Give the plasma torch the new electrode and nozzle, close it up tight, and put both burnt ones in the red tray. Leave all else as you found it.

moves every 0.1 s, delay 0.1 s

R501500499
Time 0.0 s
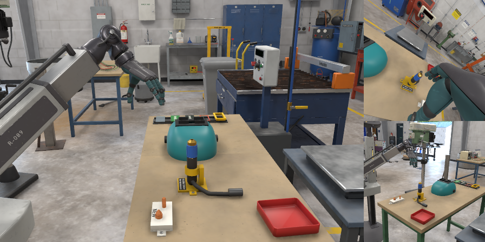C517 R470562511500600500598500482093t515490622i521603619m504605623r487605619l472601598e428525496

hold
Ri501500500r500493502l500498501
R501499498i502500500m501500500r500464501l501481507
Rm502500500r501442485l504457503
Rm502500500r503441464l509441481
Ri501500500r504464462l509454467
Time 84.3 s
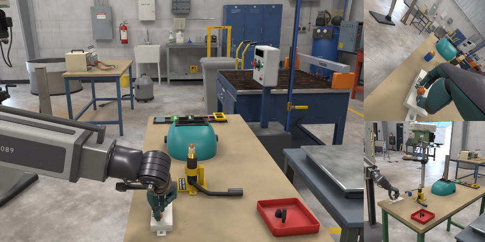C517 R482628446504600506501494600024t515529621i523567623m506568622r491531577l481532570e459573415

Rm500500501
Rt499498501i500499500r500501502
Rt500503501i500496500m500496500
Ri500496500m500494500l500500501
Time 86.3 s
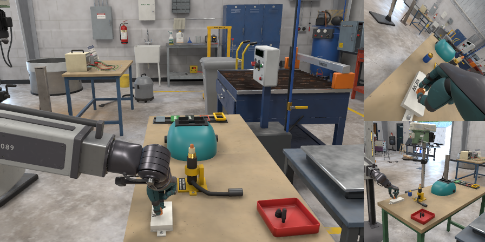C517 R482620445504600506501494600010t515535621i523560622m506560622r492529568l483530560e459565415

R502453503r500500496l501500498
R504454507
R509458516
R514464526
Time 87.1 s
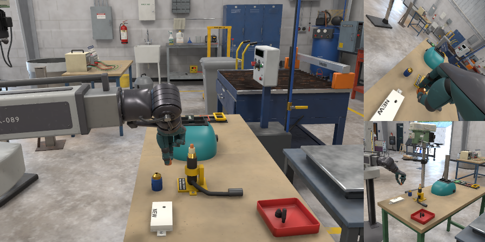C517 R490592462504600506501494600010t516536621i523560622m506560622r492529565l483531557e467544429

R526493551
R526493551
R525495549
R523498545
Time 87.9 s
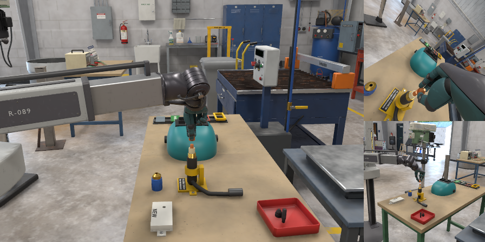C517 R507589499504600506501494600010t515535621i523559622m506560623r492529564l483531557e485542460

R500502499
hold
hold
hold
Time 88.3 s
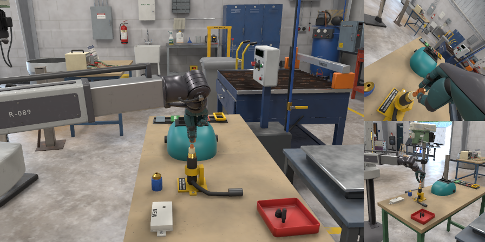C517 R507591499504600506501494600010t515535621i523559622m506560623r492529564l483531557e485543460

R500503499499500501500t501514495i499494499m500492497r499501499
R498507498t502520492i499491498m500490496
R498508499499500501500m500489495
R499508499t501520491i498490497m500487494r500500498
R500508499
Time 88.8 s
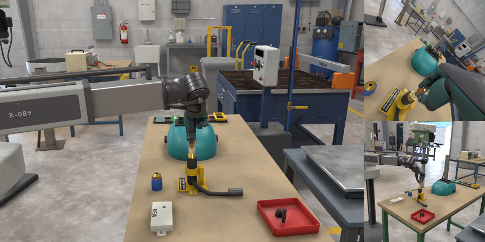C517 R507593499503600505501495600008t515536621i524558622m506560623r492529565l483531557e485545461

R501507499t502521491
R501509498m498488495
R500510498
R500511498
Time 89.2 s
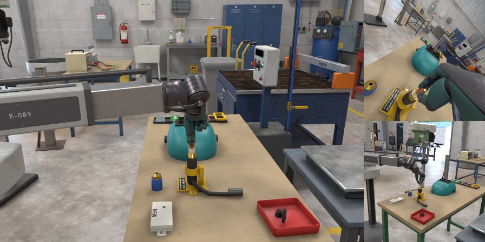C517 R507595499503600505501495600008t514536621i523557622m507560623r492529564l483531557e485546461

R501512499m500487494
R501511499
hold
hold
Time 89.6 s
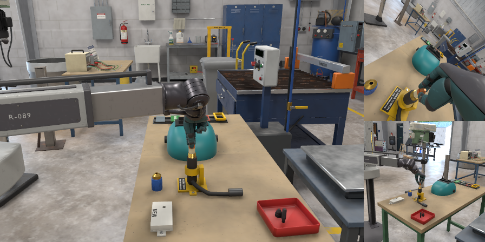C517 R507597499503600505501495600007t514536621i523557622m506560623r492529564l483531557e485548461

R501507498t502511496i499496499m499494498r500500499l500501500
R501505498t500501500i499500500m499500500r500500499l500500499
R501504499t500499500i500501500m500501500r499500500l500500501
R501502499r500500501l500500501
R501501498t500499500i500501500m501501500r500500501
R500500498500500501500t500499500r500500499
R500493498t500495500i500505501m500505500r500501500
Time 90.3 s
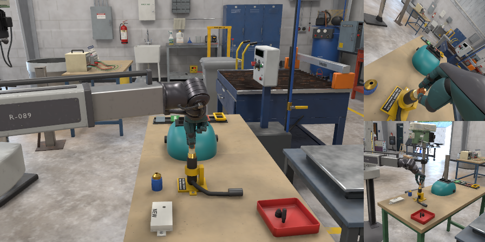C517 R507596499503600505501495600012t514534621i523559622m506562623r492529565l483531557e485548461

R499487498t501490500i500512501m500509500r500501506l500500502
R493486498t501488501i500514501m500512500r499501507l500500505
R485492497499500500500t501489501i500512500m500511500r499501508l500501510
R473504495498500501500t501490501i500510500m500510500r499501507l500501507
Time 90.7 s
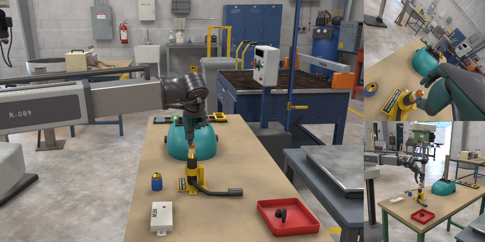C517 R505592499502600505501495600035t515523622i523572623m506573623r492530571l483531561e484544461

R464517494t500492500i500507500l499501505
R458528493499500501500r500501503
R458533493498500501500l500501504
R463536494t500499500
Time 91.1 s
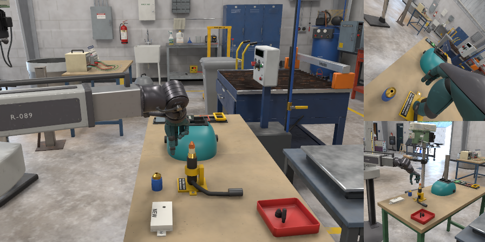C517 R487602496501600502501498600052t515514622i523581623m506581623r491531578l482532568e467551458

R470537495499500501500l500500503
R481532496499500502500
R491524498l500500501
R498514499
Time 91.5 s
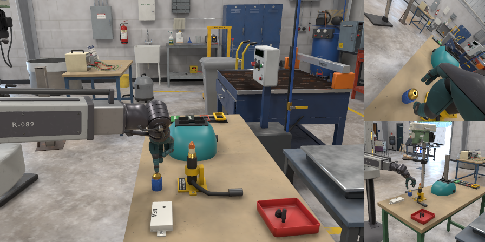C517 R478614495500600500501500600052t515514622i523581623m506581623r491532578l482532570e459560457

R500506499
hold
R501501499
hold
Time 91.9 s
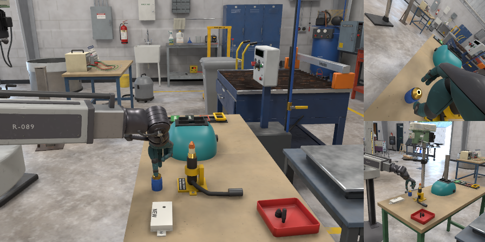C517 R478617495500600500501500600052t515514622i523581623m506581623r491532578l482532570e458563458

hold
hold
R500507498t500503500i500501500m500496500
R500514499t500504500i500500499
R500519499
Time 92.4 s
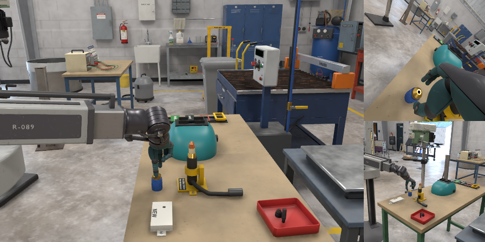C517 R478618495500600500501500600051t515514622i523581623m506580623r491532578l482532570e459564458

R501521499i500498500
R501520499t500500499m500498500
R501516499t501507498i500495500m500495499r500499497l501500499
R500509499t500499500i500498500m500501500r500500499l500500501
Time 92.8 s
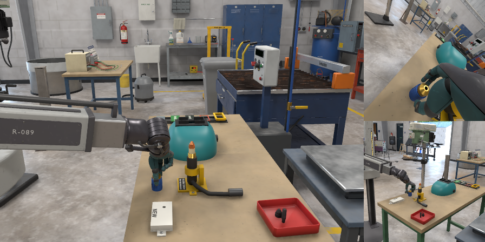C517 R478627495499600500501500600046t515518622i523579623m506577623r491532578l482532570e459571458

Rt500503500i500498500m500499500l501500500
Rt500498501i501500500m500503500l500501501
hold
Rt500500501i500498500m500498500
Rt500504500i500495500m500496500
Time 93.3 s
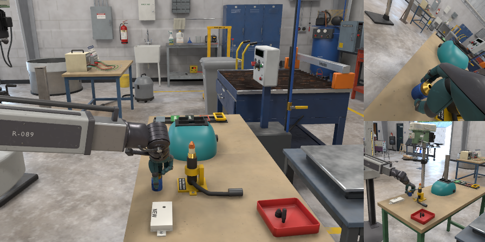C517 R477629495500600500501500600043t515519622i524577623m506577623r491532578l482532570e459573458

Rt500505500m500496500
Rt500505500i500495500m500496500
Rt500504500i500495500m500496500
Rt500504500i500495500m500496500
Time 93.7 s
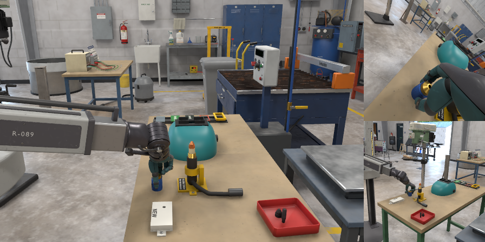C517 R477629495500600500501500600034t515523622i524571623m506572623r491532578l482533570e459573458

Rt500499500i499500500m500495500
Rt500509498i499496499m500497499r500499499l501500500
Rt501518494i499492498m500494497r500499496l501499497
Rl502499496
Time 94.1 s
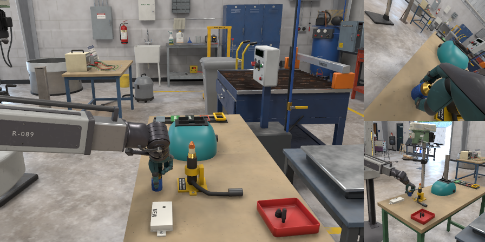C517 R477629495500600500501500600031t515523622i524570623m506569623r491532578l482533570e459573458

R501498499t502516495i499492499m500493498r500499496l502499496
R501489499i499491499r500499496l502500496
R501477499r500499496l501499496
R501465499r500499496l501499496
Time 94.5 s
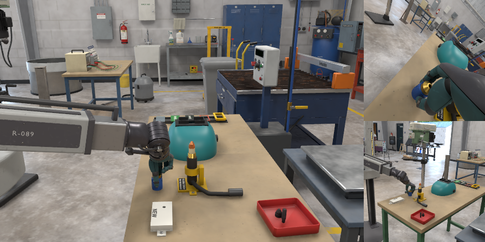C517 R477627495500600500501500600029t515526622i524570623m507570623r492530574l483531565e459572458

R501457499t502516495i498490498m499492497r500499496l501499496
R505454499t503518495i498489498m499490497r500499496
R510454500t503520493i498488497m499489496r500499496l500500498
R519456501500499500500t503521492i498487497r500499496l500501498
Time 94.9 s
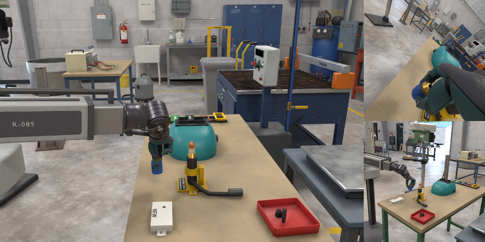C517 R479608495500600500501500600029t515526622i524569623m506569622r492529569l484530559e460554458

R527458503r500500496
R537462505t503522493l500501499
R543466506
R545472506r500500497
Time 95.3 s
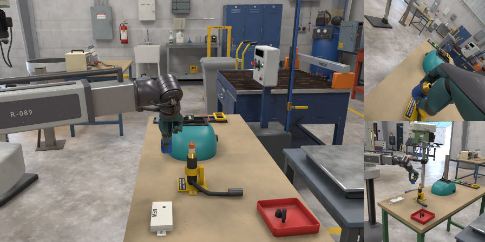C517 R489593497500600500500500600029t515526622i524569623m506569622r492528566l483531557e469544460

R543478505
R532488503
R520497502500499500500
R509502500
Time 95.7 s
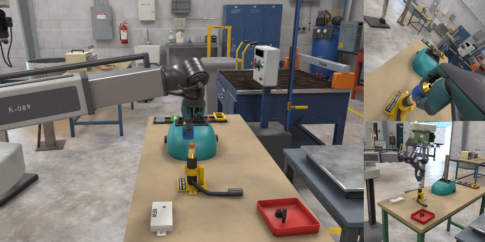C517 R505584500499600500500500600029t515526622i524569623m506569622r492528564l483531556e486536463

R503502499
R500502499
R500501499
hold
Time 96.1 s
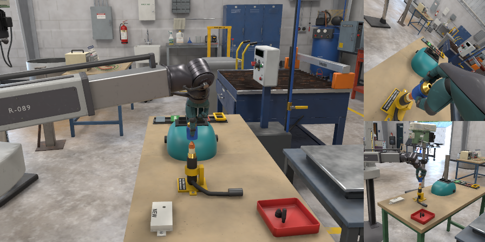C517 R508585500500600500499500600029t515526622i524569623m506569622r492528564l483531556e488537464

hold
R500505499
R499512499
R499516499t502522493m500491497
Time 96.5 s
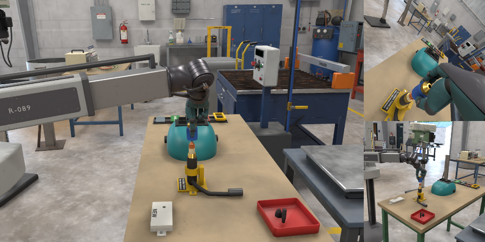C517 R507586500500600500499500600029t515526622i524569623m506569622r492528564l483531556e488537464

R500517499
R500518499
R500518499
R500515499
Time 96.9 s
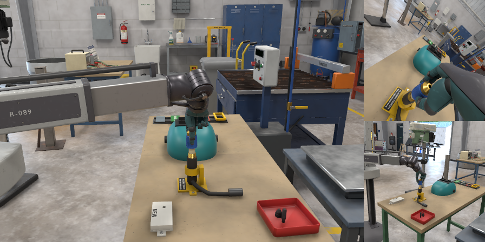C517 R507593500500600500499500600029t515526622i524569623m506569622r492528564l483531556e488544464

R501512499
R501509499
R501508498
R500505498
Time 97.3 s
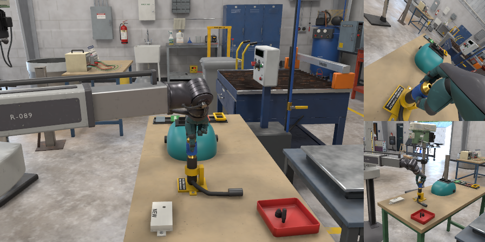C517 R507599500500600500499500600029t515526622i524569623m506569622r492528564l483531556e488548464

hold
hold
R500502499500508500500
R500502499500518500500
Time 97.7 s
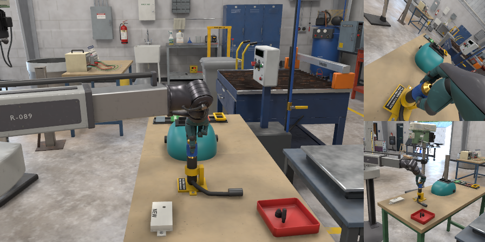C517 R507600500500600500503500600028t514526622i524569623m506569622r492528564l483531556e487549463

R500502499500533500500
R500502500500546500500
R500502500500553500500
R501502500500554500500
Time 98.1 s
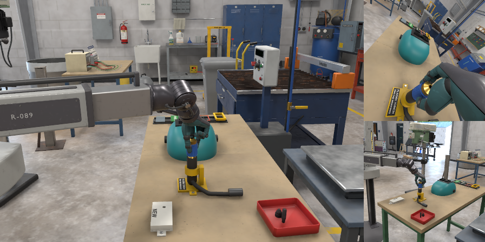C517 R507600500499600500550500587028t513526622i524568623m506569622r492528564l483531556e476549464

R501502499500554499500
R501502499499554499500
R501502499499555499500
R501502499500555499500
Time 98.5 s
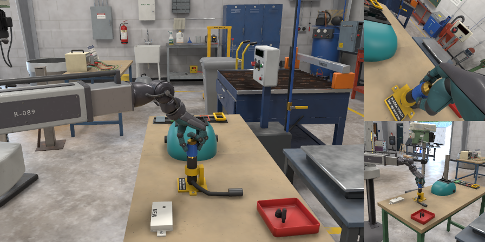C517 R507600500499600500596501528028t513526622i524568623m506569622r492528564l483531556e462549474

R501501499500555499500
R502501498499555500500t505522493
R502501498499554500500
R501501498499554500500
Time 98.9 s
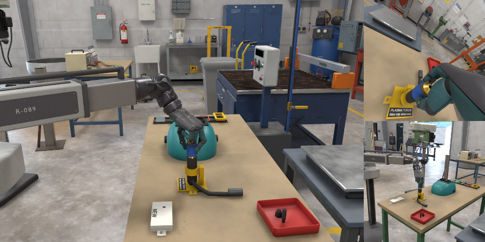C517 R507600500500600501588501453028t514525622i524568623m506569622r492528564l483531556e460549492

R501501498499555500500
R501501498499555501500
R501501498500554501500
R501501498500551501500
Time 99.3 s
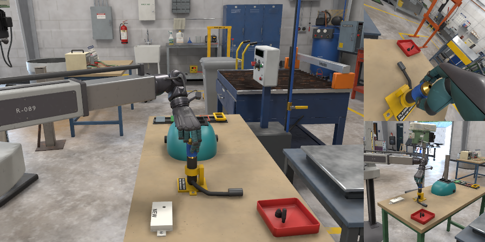C517 R507600500500600501530501405028t515525622i524568623m506568622r492528564l483531556e473549508

R501500498499533501500
R501500498499514501500
hold
hold
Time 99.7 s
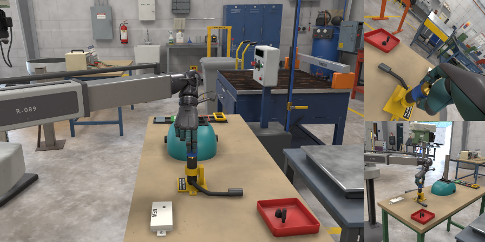C517 R507600500500600500492500400029t514525622i524568623m506568622r492528564l483531556e486549513

Rt504517495i499492498m500494498
R501501498500499500500t501506499i500497500m500498500r500500499
Rt500499500i500501500m500501500r500500499
R500501498500498500500r499500500
R500501499500493500500i500501500m500501500r499500500
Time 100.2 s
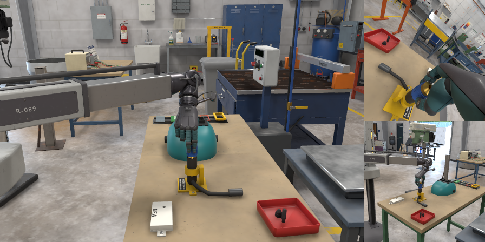C517 R507600500500600500493500400031t514523622i524569623m506569622r492528564l483531556e486549512

R500500499500484500500t500500499i500501500m500501500r500500499
R500500499500469500500t500498500i500503500m500503500r500500499
R500500499500455500500t499497500i500503500m500504500
R500499499500448500500m500502500r500500501l500500501
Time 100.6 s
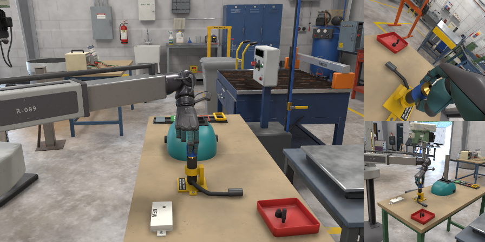C517 R507601500500600500517500401035t515522622i524571623m506571622r492528564l483531557e479549511

R500499499500446500500t500499500i500502500m500501500r500501505l500500506
R500499499500446500500m500501500r500501505l500499507
R501499498501447499500r499503507l500500506
R501499498501446499500r499502507l500500506
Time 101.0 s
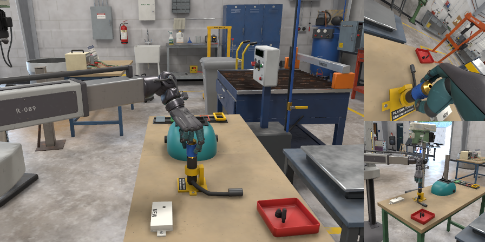C517 R507600500499600499580501440039t514520622i524574623m506574622r492529569l482531561e464549499

R500500498501446499500t501501500r499501507l500500505
R501500499501447500500l500500504
R501499498501447500500l500501502
R502499498502446500500l500501502
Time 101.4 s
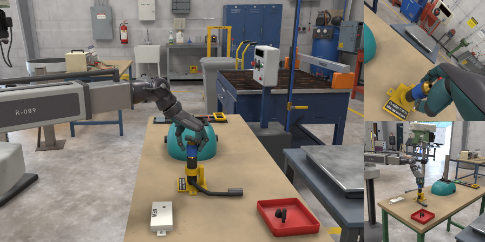C517 R507600500499600499599501512039t515520622i524574623m506574622r491531577l482531568e459549480

R501499498502446500500l500501502
R502498499502447500500l500501502
R502498499502447500500
R501499499501446501500
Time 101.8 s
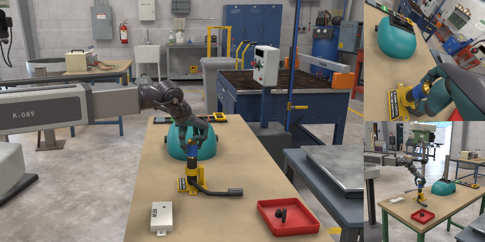C517 R507600500500600499564501577039t515521622i524574623m506574622r491531578l482532569e470549466

R501499499501446501500
R502498499501446501500
R502498499501446501500
R501499499500446502500
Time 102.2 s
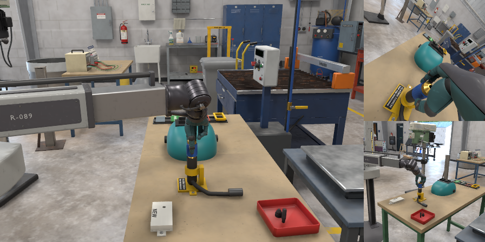C517 R507600500501600499492501600039t515521622i524574623m506574622r491531578l482532570e489549464

R501499499500446502500
R501498499500446502500
R501498499500450501500
R501498500500468501500
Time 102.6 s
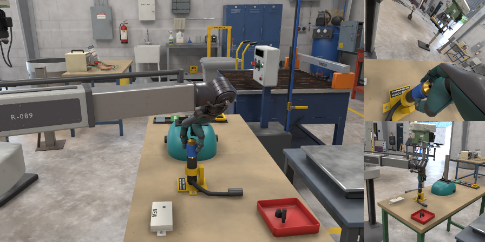C517 R507600500501600500425501566039t515521622i524574623m506574622r491531578l482532570e507549475

R501499499500487501500
hold
hold
Rt500502500i500498500m501499500
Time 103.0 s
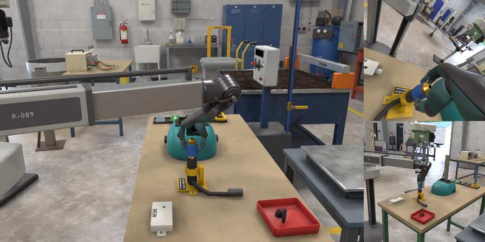C517 R508600500500600501409500542039t515521622i524574623m506574622r491531578l482532570e511549482

Rt500505500i500495500m501496500
R500499499500501500500t500505500
Rt500505500i500495500m500496500
R500500499500501500500t500501500i500499500m499500500
R501500499500502500500t501508497i499496499m499497499r500500498l501500499
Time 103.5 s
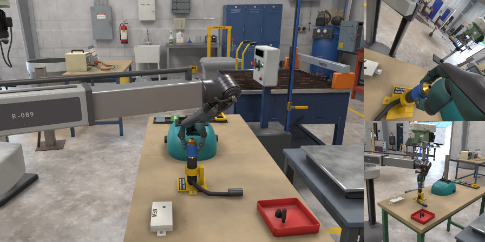C517 R507600500500600500410500543032t515524622i524570623m507571623r491531578l482532570e511549481

R501500499500508500500t501516495i499492498m500493498r501499496l501499496
R500499499500516500500t502520493i498490498m500491497l502499496
R500499499500531500500t502518494i498489498r500499496l502500496
R500500499500544500500m500491497r500499496l502500496
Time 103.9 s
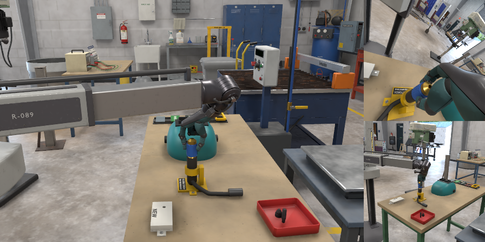C517 R508600500500600500415500553029t515526621i524570623m506570622r492530575l483531567e510549479

R500500499500552500500r500499496l501499496
R500500499501553500500r500499496l500499496
R500500499501553499500t502519494r500499496l500499496
R500500499500553499500m499492498r500499496
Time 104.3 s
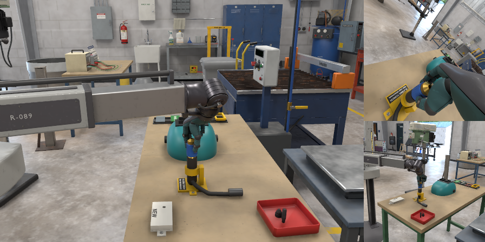C517 R507600500499600499468500595029t515526621i524569623m507570622r492529571l484530561e497549466

R500500499500553499500r500499496l500501498
R500500499500554499500r500500496
R500500499500554499500
R500500499500553499500
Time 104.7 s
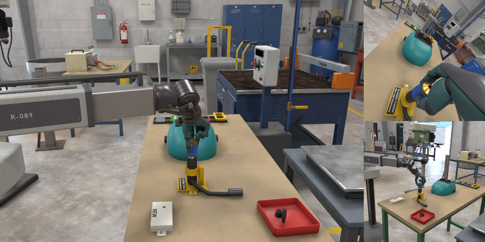C517 R507600500499600500543501590029t515526621i524569623m506570622r492528567l483531558e476549464

R500500499500553499500r500500497l501500500
R501500499499553499500
R501500499499553500500
R501500499499554500500
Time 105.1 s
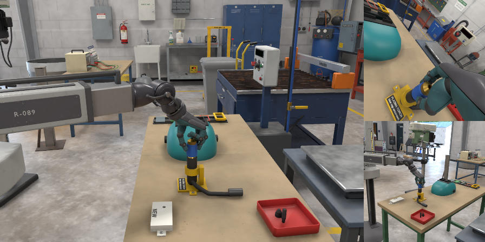C517 R507600500499600501593500535029t514526621i524569623m506570622r492528565l484531557e461549474

R501500499499554500500
R501500498498554500500
R501499498498554500500
R501499498498554500500
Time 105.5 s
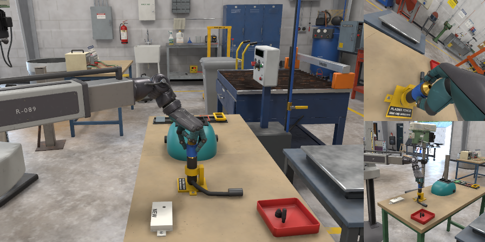C517 R507600500500600502592501461029t515526621i524569623m506570622r492528565l484531557e460549492

R500499499499554501500
R500499498500554501500
R500499498500553501500
R500499498499550501500
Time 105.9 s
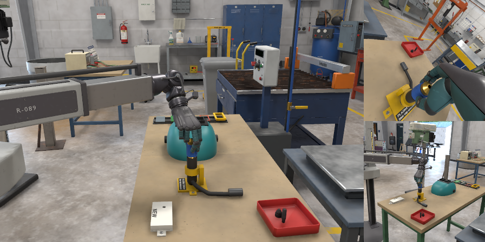C517 R507600500501600501538501408029t515526622i524570623m506569622r492528565l484531557e473549508

R500499499499532501500
hold
R499499498500502501500
hold
